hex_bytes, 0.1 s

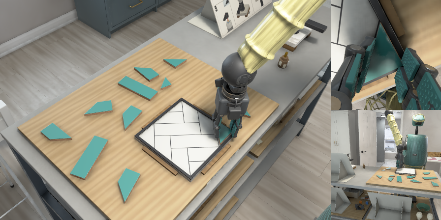R 194 756 609, 0 100 -1, 100 0 5, 40. Base. Camera 1675, 1 74 67, 100 -2 0

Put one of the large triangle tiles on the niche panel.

80180180F800800800BA2800800800
